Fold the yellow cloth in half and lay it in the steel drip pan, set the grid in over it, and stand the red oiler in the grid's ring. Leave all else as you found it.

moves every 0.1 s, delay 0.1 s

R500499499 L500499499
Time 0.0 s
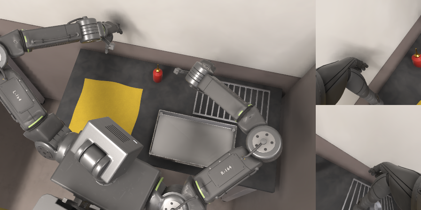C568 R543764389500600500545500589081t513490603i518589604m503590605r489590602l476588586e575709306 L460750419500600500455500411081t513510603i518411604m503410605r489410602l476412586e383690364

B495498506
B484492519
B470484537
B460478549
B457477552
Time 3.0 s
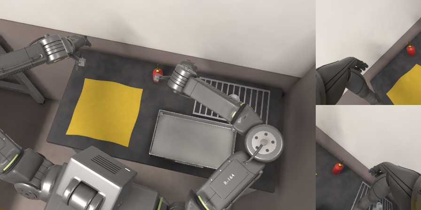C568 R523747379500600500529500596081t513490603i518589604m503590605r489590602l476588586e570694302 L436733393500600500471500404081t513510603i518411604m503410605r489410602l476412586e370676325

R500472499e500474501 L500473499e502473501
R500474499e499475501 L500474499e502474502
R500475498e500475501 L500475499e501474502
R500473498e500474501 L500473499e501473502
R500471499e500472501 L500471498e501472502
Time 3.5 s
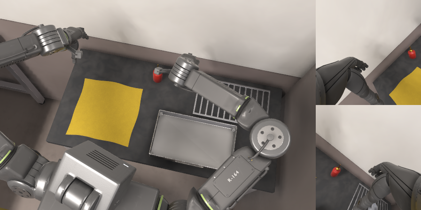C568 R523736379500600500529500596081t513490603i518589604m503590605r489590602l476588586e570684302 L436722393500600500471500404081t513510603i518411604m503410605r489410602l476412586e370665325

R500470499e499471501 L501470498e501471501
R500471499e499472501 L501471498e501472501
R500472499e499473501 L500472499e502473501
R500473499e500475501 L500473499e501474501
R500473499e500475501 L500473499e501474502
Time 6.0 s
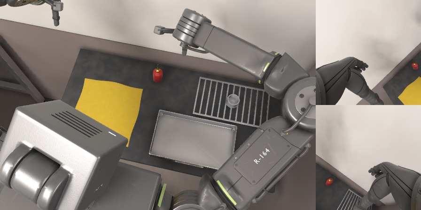C568 R523687379500600500529500596081t513490603i518589604m503590605r489590602l476588586e570632302 L436672393500600500471500404081t513510603i518411604m503410605r489410602l476412586e370613325

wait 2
R496502499500501503500
R489508499499503509500
R476517498497505518500e498511508
R462526497495509528500e497517512
R448533496491514539500e496523515
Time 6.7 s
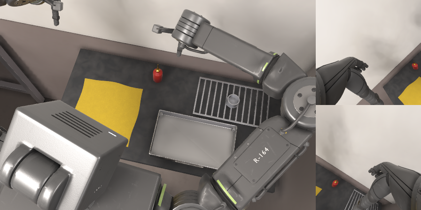C568 R518690379489599498532505595081t513490603i518589604m503590605r489590602l476588586e570633303 L436672393500600500471500404081t513510603i518411604m503410605r489410602l476412586e370613325

R435536494486521549500e496533518 L500499499
R425535492480528558500e495540519
R419532490473535566500e494549519
R417527490464542572500e491553518
R421521493454549577500e490561515 Le501503502
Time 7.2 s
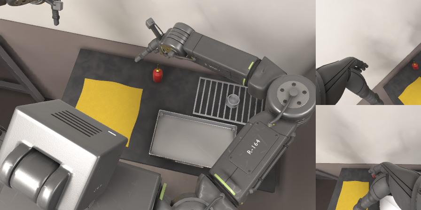C568 R488703376423564494540555574081t513490603i518589604m503590605r489590602l476588586e568646310 L436672393500600500471500404081t513510603i518411604m503410605r489410602l476412586e370612325

R430516499443554580500e486567513
R443515505434557582500e485573507
R458520511425559583500e483576501
R474530514419559583500
R489544514416558583500e478578488
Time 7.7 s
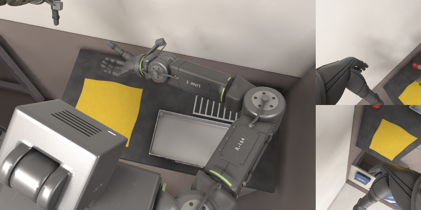C568 R462708380419477554467594490081t513490603i518589604m503590605r489590602l476588586e563671315 L436672393500600500471500404081t513510603i518411604m503410605r489410602l476412586e370613325

R501558510415557583500e476576481
R509572502418556581500e475574475
R514582491423556578500e474567471
R515587479429556573500e473561468
R515588468437556566500e474553467
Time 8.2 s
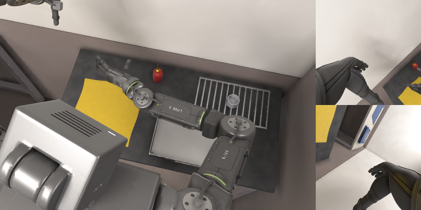C568 R465735384496529596402482501081t513490603i518589604m503590605r489590602l476588586e553701308 L436672393500600500471500404081t513510603i518411604m503410605r489410602l476412586e370613325

R514584459445554558500e475546467
R512577455453551549500e477538469
R509566454461546540500e480531471
R507554456468539531500e482524475
R505541462476531522500e486518480
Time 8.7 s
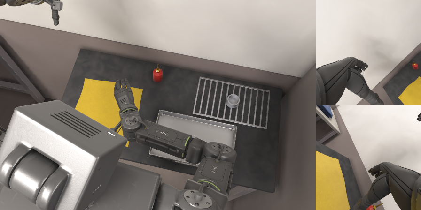C568 R470769367504587549463456582081t513490603i518589604m503590605r489590602l476588586e544719296 L436672393500600500471500404081t513510603i518411604m503410605r489410602l476412586e370613326

R504528472484522514500e490511487
R503516483491513508500
hold
hold
hold
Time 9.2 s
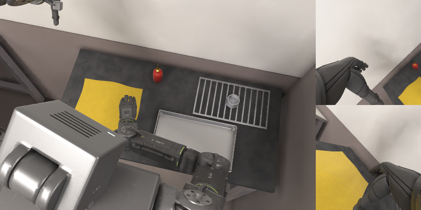C568 R471779358497595531493469595081t513490603i518589604m503590605r489590602l476588586e540724290 L436672393500600500471500404081t513510603i518411604m503410605r489410602l476412586e370613326

hold
hold
hold
R501498498
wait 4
L498499499500499499500
L492501501500497498500
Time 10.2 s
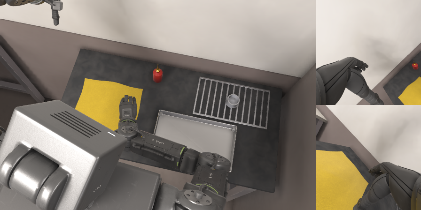C568 R471778358497595531493469595081t513490603i518589604m503590605r489590602l476588586e540724290 L436672393500600500471500404081t513510603i518411604m503410605r489410602l476412586e370613326

L483503503499494495500
L472506505499491493500
L462511506498488489500e467533491
L454519506497485487500e460546489
L449528504495483484500
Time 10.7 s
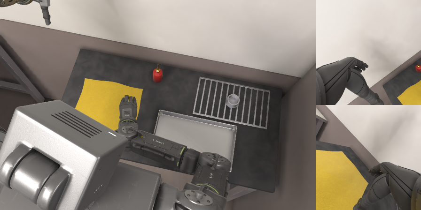C568 R471778358497595531493469595081t513490603i518589604m503590605r489590602l476588586e540724290 L427675396510600499482500402081t513510603i518411604m503410605r489410602l476412586e364618323

L449539502493482482500
L454549498492482479500
L462561493490482479500
L473575489490484481500
L483593485491488487500e491603481
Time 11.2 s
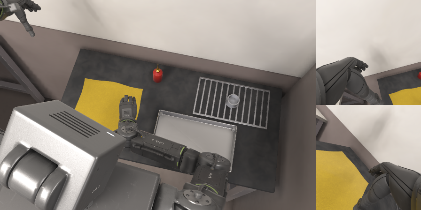C568 R471778358497595531493469595081t513490603i518589604m503590605r489590602l476588586e540724290 L408693396537593494506491401081t513510603i518411604m503410605r489410602l476412586e347646317

L495612479494495498500e504605481
L508621473497503510500e515599482
L521617468502511519500e524588485
L531602467505517523500e528574488
L536583468508519524500e529561490
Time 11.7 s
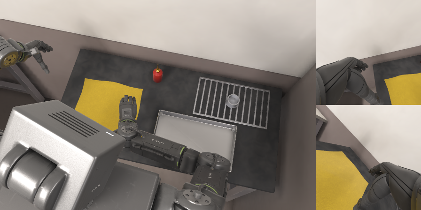C568 R471778358497595531493469595081t513490603i518589604m503590605r489590602l476588586e540724289 L408738387533594489507486401081t513510603i518411604m503410605r489410602l476412586e348687309

L539564471510520522500e529550492
L538548475510518519500
L535533480509516515500
L529522484508512511500
L521513489506509507500
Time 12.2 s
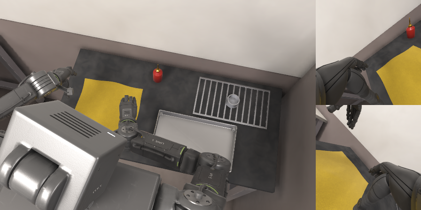C568 R471778358497595531493469595081t513490603i518589604m503590605r489590602l476588586e540724290 L423763376503600497483498402081t513510603i518411604m503410605r489410602l476412586e360709305

hold
L505502497
L502500498
hold
hold
hold
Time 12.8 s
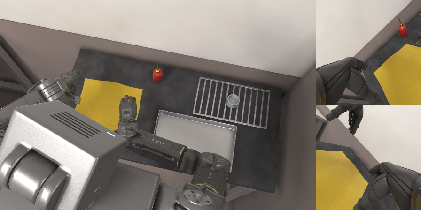C568 R471778358497595531493469595081t513490603i518589604m503590605r489590602l476588586e540724290 L426765375500600500479500402081t513510603i518411604m503410605r489410602l476412586e362712304

hold
L501498498
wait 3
R501502500498502500500t500501500i500499500m500499500r500499500l500499500 L501505498t500499500i500501500m500501500r500501500l500501500
R501506503495505500500t500505501i500495501m500495500r500495500l500497502 L501513498t500496501i500505501m500505500r500505500l500503502
R501511506491508500500t500504501i500495501 L501524498t500496501i500505501
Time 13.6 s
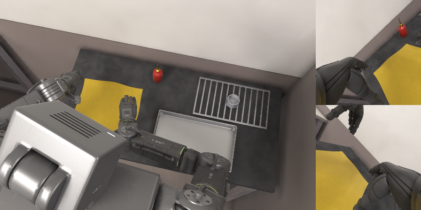C568 R471778358498595531493469595081t513490603i518589604m503590605r489590602l476588586e540724290 L426765375500600500479500402081t513510603i518411604m503411605r489410602l476412586e362712304

R502515510489511501500t500507501i500494501m500495500r500495500 L500533499t500493501i500506501m500505500r500505500
R503518512487513501500m500495500r500495500l500498501 L500540499m500505500r500505500l500502501
R503520513485514501500t500512502i500494501m500498500l500497502 L500543499t500488502i500506501m500503500l500503502
R503520513485513501500t500501500i500499500m500498500r500498500l500499501 L501543499t500499500i500501500r500502500l500501501
R503518511486512501500t500507500i500497500m500498500l500498501 L501539499t500491501i500504501m500503500l500502501
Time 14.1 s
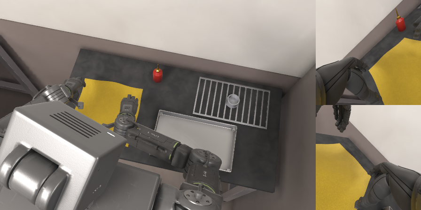C568 R471785362500599515507485599070t513499605i518581606m503582605r490582602l476584588e532725293 L426778375500600500479500402070t513501605i518419606m503418605r490418602l476416588e366716302

R502514508489510501500t500517500i500492501m500494500 L501531499t501481500i500509501m500506500
R502510506492508500500t500501500i500499500m500498500 L501523498t500499500i500501500m500501500
Rt500492499i500503499m500501500 Lt500509499i500496499
Ri500506499 Lm500497500
L501501499
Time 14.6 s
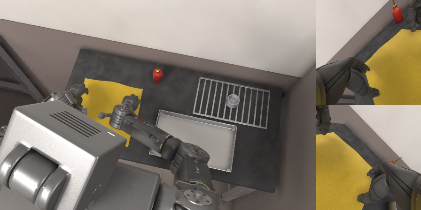C568 R472791365500600500521500598060t513506606i518577606m503579605r490581602l476582589e524724296 L426791375500600500479500402059t513494606i518423606m503421605r490419602l476418589e372721300

hold
hold
hold
R500509498 L500509499
R500519497 L500518499
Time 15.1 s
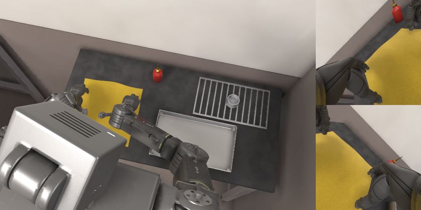C568 R472791365500600500521500598070t513498604i518581605m503581605r490581602l476582589e524724296 L426791375500600500479500402070t513502605i518419606m503419605r490419602l476418589e372721300

R500524497 L500523499
R500522498e489501501 L500521499
R501514498e493500502 L500514498
hold
hold
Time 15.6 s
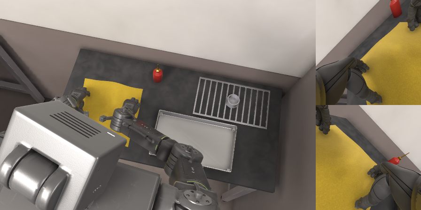C568 R472799365500600500521500598070t513498604i518581605m503581605r490581602l476582589e520725296 L426799375500600500479500402070t513502605i518419606m503419605r490419602l476418589e375724300

R501501499 L501500499
hold
Lr500502500
Lt500495500i500502500m500502500r500506500l501505502
Lt500490501i500505501m500503500
Rm500500501 Lt500488501i500506501m500504500
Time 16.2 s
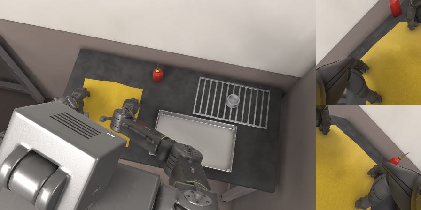C568 R472799365500600500521500598070t513498604i518581605m503581605r490581602l476582589e520724296 L426799375500600500479500402067t513500605i518420606m503420605r490422602l477420590e376724300

Lt500493500i500504500m500504500r500503500l500503501
L500500500t500498500i500501500m500502500
Lt500501499m500501500r500502500l500502501
Li500500499m500501500r500503500l500502500
Lt500502499i500500499
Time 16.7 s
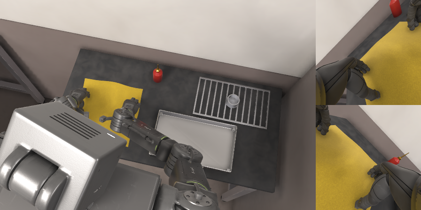C568 R472799365500600500521500598070t513498604i518581605m503581605r490581602l476582589e520724296 L426799375500600500479500402058t513494605i518425606m503424605r490426602l477425592e376724300

Lt500501500m500502500r500503500l500503500
Li500501500m500503500r500503500l500503500
Rt500506500i500495500m500494500r500495500l501497501 Lt500494500i500504500m500504500
Rt500512500i500490500m500489500r500489500l501492503 L501501499t500488499i500507500m500505500
Rt500512500i500489500m500488500r500488500l500491503 Lt501482499i500509500m500506500r500501500
Rt500512500i500489500m500499500r500488500l500490502 Lt501482498i500510500m500508500r500503500l500503500
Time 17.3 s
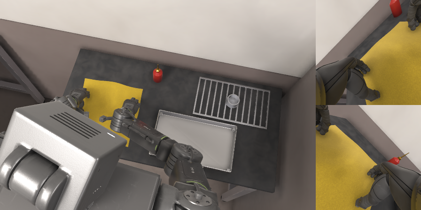C568 R472799365500600500521500598063t513503604i518576606m503580605r490577602l477579590e520724296 L426799375500600500479500402052t513492605i518428605m504426605r490431602l477429592e376724300

Rt500512500i500489500m500503500r500488500l500488500 Lt501484497i500510499m500510499r500506500l500505500
Rt500501500i500498500m500499500r500499500l500497500 Lt501486497i500510499m500511499r500508500l500508500
Rt500506500i500497500m500495500r500502500 Lt500490497i500511498m500510499r500509500l500508500
Rt501513498i500494499m500492500r500503500l500502500 Lt500493498i500510498m500508499r500507500l500507500
Rt501518497i500491499m500492500 Lt500494499i500509499m500506500r500506500l500506500
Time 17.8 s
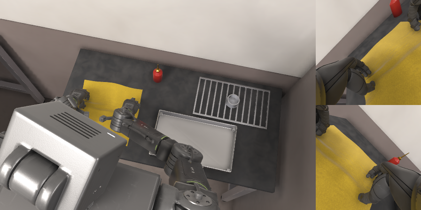C568 R472799365500600500521500598049t513511605i517568606m503577605r490566602l477568592e520724296 L426800375500600500479500402019t514471601i518439605m504439604r490439602l477437592e376724300

Rt501517496i500490498m500492499r500498500l500497500 Lt499513503i500497501m500499501r500499500l500499500
Rt501512497i500490499m500490499r500495500l500495500 Lt499514504i500494502m500498502
Rt501507498i500492499m500489499r500494500l500494500 Li500492502m500497502
Rt500505499i500494499m500491499r500494500l500495500 Li500493502
R501499499500500500500t500505499i500494499m500493500r500495500l500495500 L501499499t499504501i500494501
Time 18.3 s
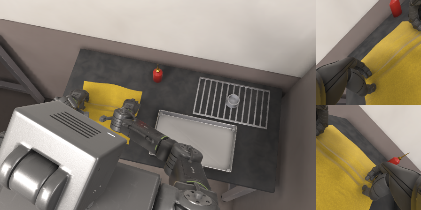C568 R472799365500600500521500598018t514531601i518557604m503567604r490563602l477564592e520724296 L426799375500600500479500402024t513478604i518443605m504441605r490440602l477439592e376724300

Rt500505499i500493499m500495500r500495500l500496500 Li500494501
R501500500m500496500r500496500l500496500 L501500500m499498501
Rt500504500i500495500m500496500r500496500l500496500 Lt500500499i500496500
Rm500497500r500497500 Lt500499500m499498501
Rr500497500l500497500 Li500499500m500499500r500501500
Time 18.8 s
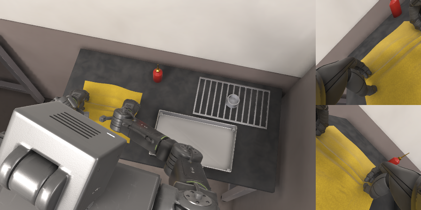C568 R472799365500600500521500598005t514537600i518551604m503558604r490555602l477557592e520724296 L426799375500600500479500402029t512482604i517439606m503441606r490440602l477439592e376724300

R501500499t500504499i499495499m500497500r500496500l500496500 L500500500t500495500i500505500m500505500r500505500l500505500
R501499499t500505498i499494498m500497499 L500499500t500495500m500506500
Rt500506498r500497500 Lt500494500i500507500r500505500l500505500
Ri500493498m500498500l500498500 Lt500495500i500507499m500506499r500505500l500505500
R501499498 L500499498t500496500i500507500m500506500r500505500l500505500
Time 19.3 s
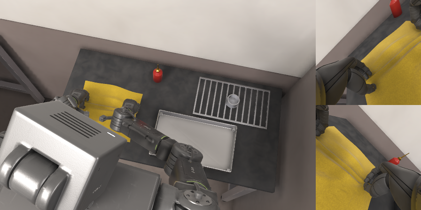C568 R472799365500600500521500598002t514538601i517550604m503554603r490551602l476552592e520724296 L426799375500600500479500402020t513477605i517443606m503445606r490445602l477443592e376724300

Rm500498500r500499500 Lt500495500i500507500m500506500r500505500l500505500
Rt500507498r500498500l501499500 Lt500495500i500505500m500505500r500505500l500505500
Ri499492498m500498500 Lt500495500i500507500m500506500r500505500l500505500
Rl500499500 Lt500495500i500507500m500506500r500505500l500505500
Rt500507497i500491497m500497499r500499500l500498500 Lt500495500i500507500m500506500r500505500l500505500
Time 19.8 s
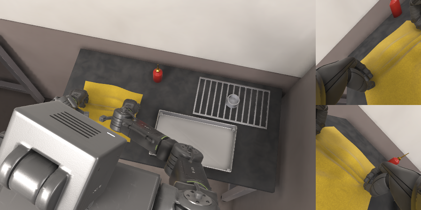C568 R472799365500600500521500598001t514538601i518550605m503553604r490549602l477550592e520724296 L426799375500600500479500402005t513470605i517452606m503453606r490452602l477451592e376724300

Rt501508497i500491497r500498500 Lt500494500i500508498m500507499r500505500l500505500
Rm500497499 Lt500493500i500507498m501506499r500506500l500506500
Ri499491497 Lt500493499r500505500
Rt500509496 Lt501488496i499507498m501505498
Ri499490497l500499500 Lt501478493i499511496m501508497
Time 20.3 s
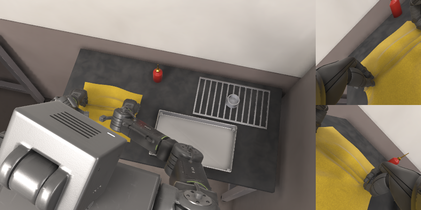C568 R472799365500600500521500598000t514538602i518550605m503552604r490547603l477549592e520724296 L426799375500600500479500402000t513469606i518457606m503458607r490460603l476459592e376724300

Lt502473490i498514494m501509495l501501500
R501500499 L501499499
R502493499m501497499r500499500 L501493498
R502485499501500500500t501510496i500490496 L501484498501500500500m499510495
R502474499504501500500 L500473498505500499500
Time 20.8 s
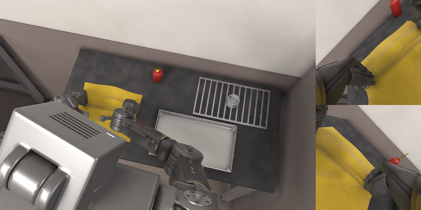C568 R472798365500600500521500598000t513538602i517549605m503551604r490546603l477548592e521724296 L426799375500600500479500402000t514467606i520457606m505457607r490462603l477460592e376724300

R501464498509501499500m500497499l500499500 L499464498509501498500
R501453496514500497500 L499452497514501497500
R500442496518500496500e522498497 L499442496517500496500
R500435496521500495500 L499435496520500496500
R501433496522500495500i500489496e516502492 L500432497522500495500
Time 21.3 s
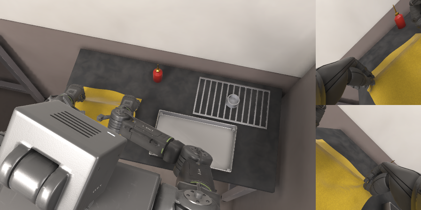C568 R472783365503599513521487597000t514538602i517549605m504551604r490546603l477547592e528725294 L425783375503599513478513403000t514467606i520457606m502462605r490462602l477460592e369720294

R506437495521500496500e512508482 L505436497521500496500
R514443495518500496500e511512474 L512442496519500496500
R529457495514500497500e516513466 L527457495515500497500
R543472495510500498500r500499500e521513458 L542471495510500498500
R557486495e526511452 L556485496
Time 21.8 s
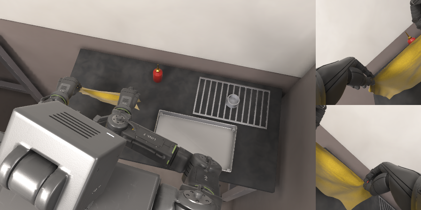C568 R476759364508592538520461590000t514538602i519549605m504551604r490546603l477547592e534727288 L428759374509592539480539410000t514467606i520456606m502462605r490462602l477460592e366719284

R567494495503501499500e531506452 L565493496
R571498495 L569498496
R572500495 L571499495e559527510
R571500494 L571499494e560522509
R571500494 L571499494e561518509
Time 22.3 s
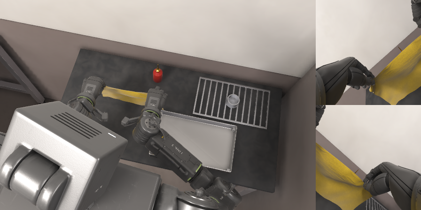C568 R501755362509590543520456588000t514538602i519549605m504551604r490545603l477547592e548728270 L453756373509590543480543412000t514466606i520456606m502462605r490462602l477460592e386731286

R571500494 L571500494e558513514
R570500494 L571499495e550507526
R570500495 L570499495e546502532
R570500495 L569500495e549499528
R570499495 L569501495e555497519
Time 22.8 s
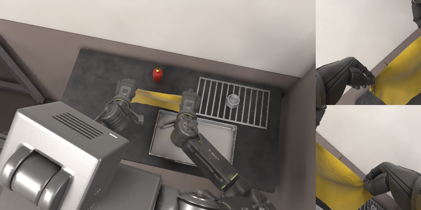C568 R530756360509590543520456588000t514538602i519549605m504551604r490545603l477547592e567718261 L483755371509590543480544412000t514466606i520457606m502462605r490462602l477460592e409736293

R569499494 L569501495e557494518
R568499494 L568500494e552489527
R563499495 L563500495e545484536
R552499496 L551500496e535482536
R538499497 L536500498e526484530
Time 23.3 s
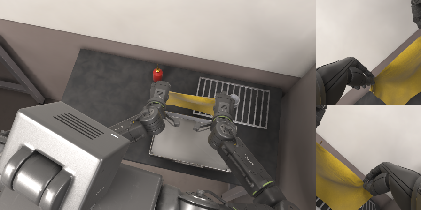C568 R558756358509590543520456588000t514538602i519549605m504551604r490545603l477547592e579704253 L511756369509590543480544412000t514466606i520457606m502462605r490462602l477460592e431733303

R522499498 L520500499e516489519
L508500499
hold
hold
hold
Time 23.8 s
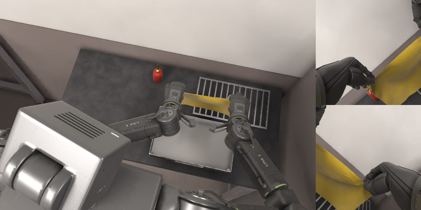C568 R569756358509590543520456588000t514538602i519549605m504551604r490545603l477547592e582700251 L521756368509590543480544412000t514466606i520457606m502462605r490462602l477460592e438729310

hold
hold
hold
R497499499 L497499500
L496499500
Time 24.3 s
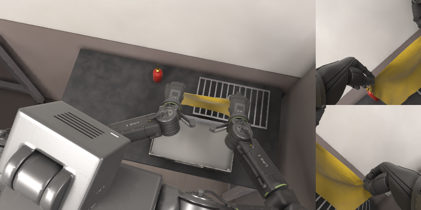C568 R569756358509590543520456588000t514538602i519549605m504551604r490545603l477547592e582700251 L521756368509590543480544412000t514466606i520457606m502462605r490462602l477460592e438729311

hold
hold
hold
hold
hold
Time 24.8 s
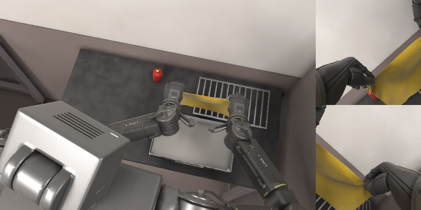C568 R568756358509590543520456588000t514538602i519549605m504551604r490545603l477547592e582700251 L521756369509590542480544412000t514466606i520457606m502462605r490462602l477460592e437729311

R499505500499501500500 L499505499
R499511499498501500500 L499512499499500500500e500498506
R499523499497500500500 L498524499497500501500e499495513
R498533497495500501500 L498533497495500501500e499493518
R496537489494500501500 L496537489494500501500e497494516
